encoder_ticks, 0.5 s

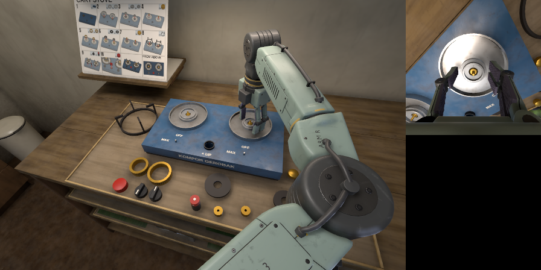R joints 25 96 -84 72 94 -97 -113, 830 126 95, 0 0 -100, -31 -95 0, 64. Torso joints 618. Base. Camera 390 -68 554, 49 46 -74, 62 -78 -8
2327,3135,1088,2870,3114,943,757,64,618,0,0,2048

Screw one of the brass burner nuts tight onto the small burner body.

2355,3154,1118,2913,3131,912,774,39,618,0,0,2048
